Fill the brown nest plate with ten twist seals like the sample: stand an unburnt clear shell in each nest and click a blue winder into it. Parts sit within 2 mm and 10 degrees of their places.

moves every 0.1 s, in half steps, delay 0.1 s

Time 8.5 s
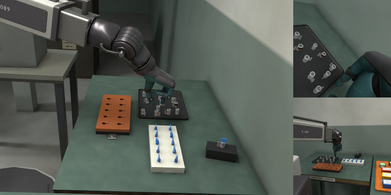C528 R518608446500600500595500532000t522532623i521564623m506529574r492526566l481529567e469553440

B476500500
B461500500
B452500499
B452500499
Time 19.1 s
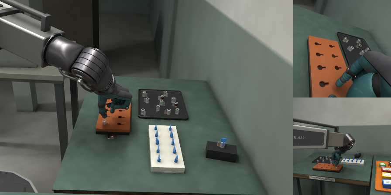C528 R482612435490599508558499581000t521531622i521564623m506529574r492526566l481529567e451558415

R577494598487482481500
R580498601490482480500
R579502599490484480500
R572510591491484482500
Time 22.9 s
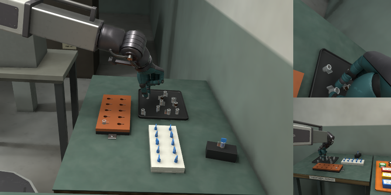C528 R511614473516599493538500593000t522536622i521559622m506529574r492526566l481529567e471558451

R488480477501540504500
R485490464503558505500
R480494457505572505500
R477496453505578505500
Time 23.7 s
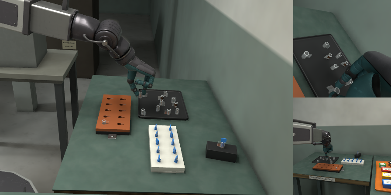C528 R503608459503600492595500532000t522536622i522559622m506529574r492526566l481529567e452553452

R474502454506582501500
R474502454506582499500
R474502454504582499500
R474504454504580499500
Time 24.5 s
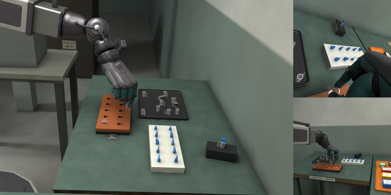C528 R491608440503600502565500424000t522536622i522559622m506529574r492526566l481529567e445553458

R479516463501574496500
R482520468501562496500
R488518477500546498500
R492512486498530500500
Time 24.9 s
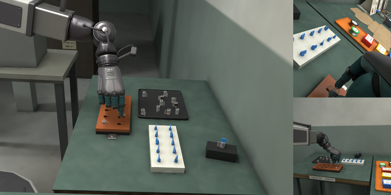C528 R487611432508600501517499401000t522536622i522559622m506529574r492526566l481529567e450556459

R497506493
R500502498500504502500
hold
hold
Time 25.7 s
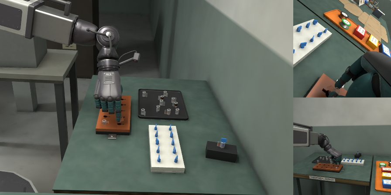C528 R486614430508600499508498400000t522536622i522559622m506529574r492526566l481529567e451559458

R502506500500498508500
R502504500501500515500
R506502501500500522500
R510504500499500526500
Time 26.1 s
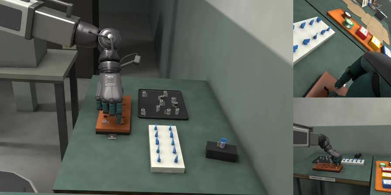C528 R486615431502600499510499400000t522536622i522559622m506529574r492526566l481529567e454560458

R508502500499500518500
R504500501500500508500
hold
hold
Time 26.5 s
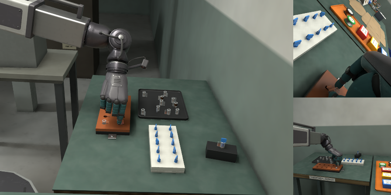C528 R486616431490599499510500400000t522536622i522559622m506529574r492526566l481529567e461560459

R504504499499500506500
R506506499500500512500
R506504501500500510500
R504500501
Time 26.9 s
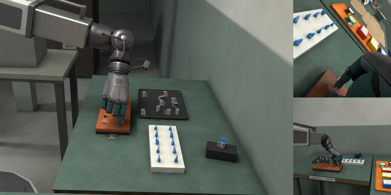C528 R487616431485599499510500400000t522536622i522559622m506529574r492526566l481529567e463560459

hold
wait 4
R500502498
hold
hold
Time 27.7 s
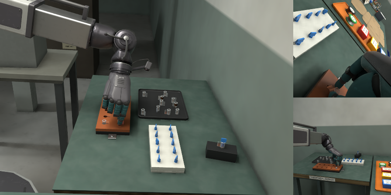C528 R487616431484599499510500400000t522536622i522559622m506529574r492526566l481529567e464560459

hold
Rt502495500i500503500
Rt503493500i499503500
Rt503492500i499503500
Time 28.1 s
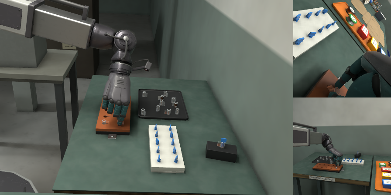C528 R487616430484599499510500400000t523534622i521560622m506529574r492526566l481529567e464560459

Rt500497500i500505501
Rt498501500i500500501
Rt497503501i500498500
Ri500498500
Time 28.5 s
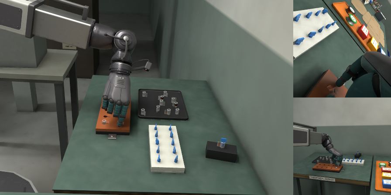C528 R487616430484599499510500400001t524530622i521564623m506529574r492526566l481529567e464560459

Rt498501500i500501500
Rt498501500
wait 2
R500490500
R502480502i500499500
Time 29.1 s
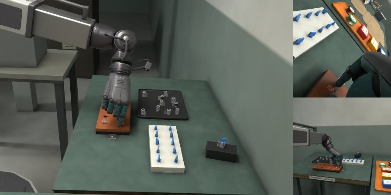C528 R487616430484599499510500400000t521532622i521564623m506529574r492526566l481529567e464560459

R510480510501496496500
R522486521502488492500t501500500
R541490543501478486500i500501500
R560492561504470478500i500501500
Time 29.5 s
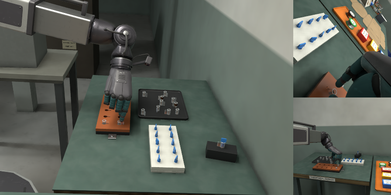C528 R489613433486599499514500401000t521532622i521563623m506529574r492526566l481529567e464557460

R573496573507462475500
R578500578509458473500
R573508573511462474500i500499500
R563516563510468478500
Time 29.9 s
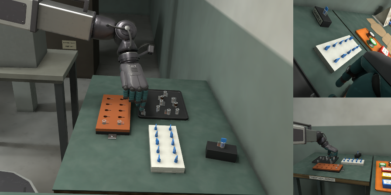C528 R504612447502600501539500408000t522532622i521564623m506529574r492526566l481529567e464557469

R546518544509476483500
R529514528506484489500i500501500
R514508513i500501500
R504504503503498496500
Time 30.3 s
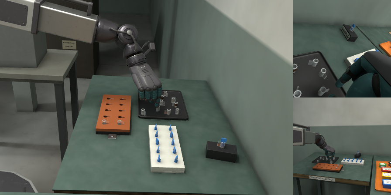C528 R514615457513599508555499416000t522532622i521563623m506529574r492526566l481529567e465560472

hold
Ri500499500
R504502501
R511510506
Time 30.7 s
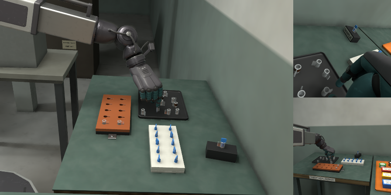C528 R515615458515598509555500417000t522532622i521564623m506529574r492526566l481529567e465561472

R516518511500502502500i500501500
R515520509i500501500
R509516506500502500500
R504510501
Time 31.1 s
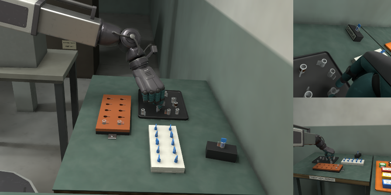C528 R517618460514599509555500416000t522532622i521564623m506529574r492526566l481529567e468563474

Ri500499500
hold
hold
Rt499505500i500497500
hold
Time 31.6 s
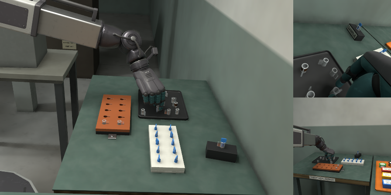C528 R518619460514599509554500416000t522532622i521563623m506529574r492526566l481529567e468564474

Ri500497499
Rt500502500i500497499
Ri500496499
Rt501502500
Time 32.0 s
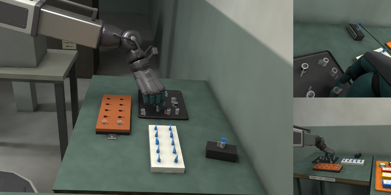C528 R518619460514599509554500416000t521536623i521560622m506529574r492526566l481529567e468565474

Rt501503499i501497499
Rt502504498i501497499
Rt502505498
Rt502505498
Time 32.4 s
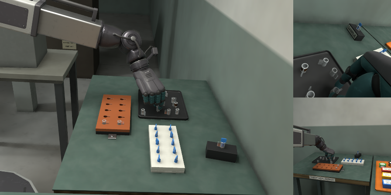C528 R518619460514599509554500416000t522536623i522559622m506529574r492526566l481529567e468564474

Rt502506498i499497499
hold
R502498500
R502492500
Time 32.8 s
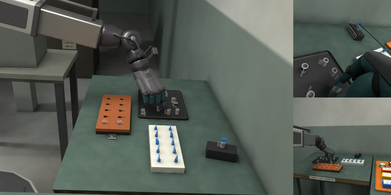C528 R518619460514599509554500416000t523537622i522560622m506529574r492526566l481529567e468565474

R500482500
R500472500
R500464498500498500500
R495466495498490500500
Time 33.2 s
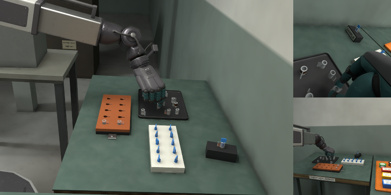C528 R518616460514599509554500416000t524537622i522560622m506529574r492526566l481529567e468561474

R485472491498480502500
R471480482496460501500
R456486473492440500500
R445490469490426498500
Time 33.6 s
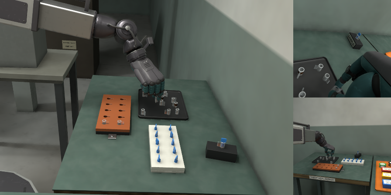C528 R514610458512599509567499426000t524537622i522560622m506529574r492526566l481529567e462556469

R441492468491418496500
R441496466491418496500
R441498466491420494500
R441500466491420494500
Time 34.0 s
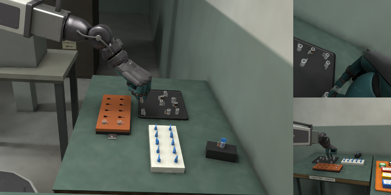C528 R502608451508599507596494474000t524538622i522560622m506529574r492526566l481529567e445555453

R441502468493420493500
R443504468496418491500
R443504470496416489500
R444512473498422489500
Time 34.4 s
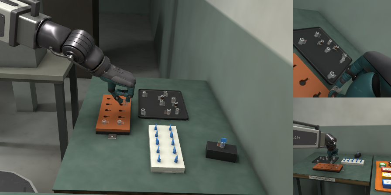C528 R489609445510599506594489533000t524538622i522560622m506529574r492526566l481529567e435556435

R450520476500430492500
R465522483501448496500
R478516488500466498500
R491510494502482500500
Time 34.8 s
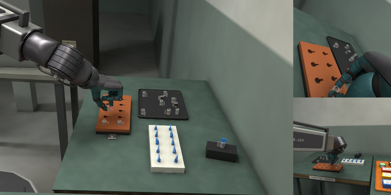C528 R478611440513599510566484573000t524538622i522560622m506529574r492526566l481529567e434560421

R496506499502494502500
hold
hold
R502506500496490497500
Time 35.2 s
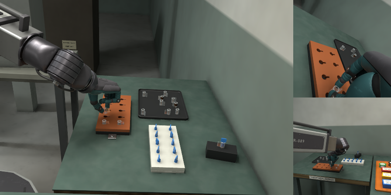C528 R477613439513599512560483578000t524538622i522560622m506529574r492526566l481529567e434561419

R502514498493480493500
R502514498495484495500
R500510500
R500506502500500508500
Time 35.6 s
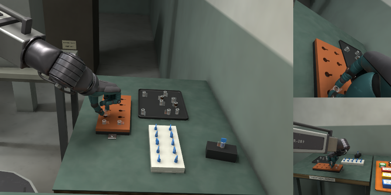C528 R477615439515598510552484584000t524538622i522560622m506529574r492526566l481529567e436562418

R502504502499500516500
R508504502499500524500
R510506502499500526500
R508506500499500518500
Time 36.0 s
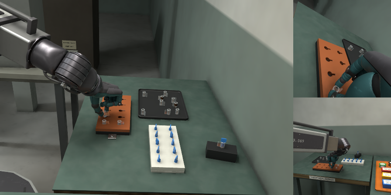C528 R477616439504599510553489584000t524538622i522560622m506529574r492526566l481529567e440562418

R504502501
hold
hold
hold
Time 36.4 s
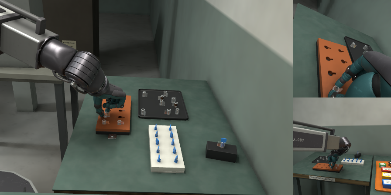C528 R477617439496600509554494584000t524538622i522560622m506529574r492526566l481529567e444562418

hold
R504502499501500506500
R508504500500500512500
R506502499500500510500
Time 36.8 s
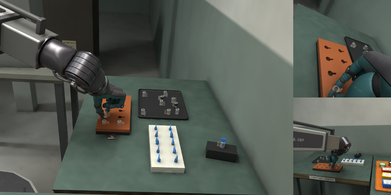C528 R477617439495599509554495584000t524538622i522560622m506529574r492526566l481529567e445562418

hold
hold
R502502500
hold
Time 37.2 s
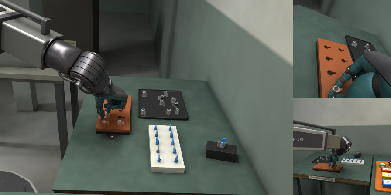C528 R478617439491599509554497584000t524538622i522560622m506529574r492526566l481529567e448562418

hold
R502500502
hold
hold
hold
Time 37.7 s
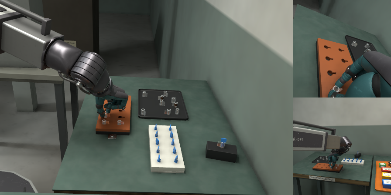C528 R478617439491599509554497584000t524538622i522560622m506529574r492526566l481529567e448562418

Rt500494500i500503500
Rt500492500i499503500
Rt501492500i499503500
Rt500496500i500504501
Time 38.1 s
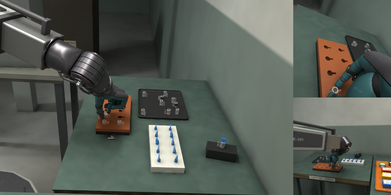C528 R478617439491599509554497584000t524532622i521563622m506529574r492526566l481529567e448562418

Rt499500500i500499500
Rt498502501i500497500
Rt498502501i500497500
Ri500497500
Ri500499500
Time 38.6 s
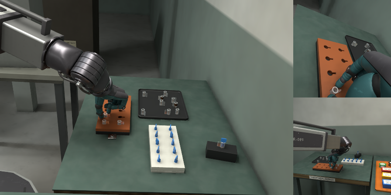C528 R478617439491599509554497584000t523531622i521562622m506529574r492526566l481529567e448562418

Rt499500500i500502501
hold
hold
R502490500
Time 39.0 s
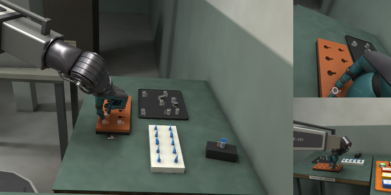C528 R478617439491599509554497584000t522532623i521563623m506529574r492526566l481529567e448562418

R504480501i500501500
R515480505498494498500
R532486512497488495500
R563488522495476493500
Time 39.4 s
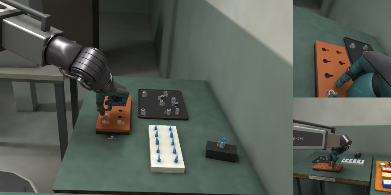C528 R479614440491599509553497585000t521532623i521564623m506529574r492526566l481529567e449559418

R590490532492464488500
R609494538491458484500
R618496541493454482500
R622500542495452483500
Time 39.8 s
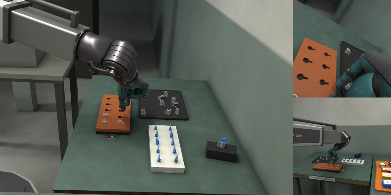C528 R496612445498600502532499595000t521532623i521564623m506529574r492526566l481529567e468557423

R618504541496454481500
R607508537498458481500
R592514532499464484500
R565516523500474488500
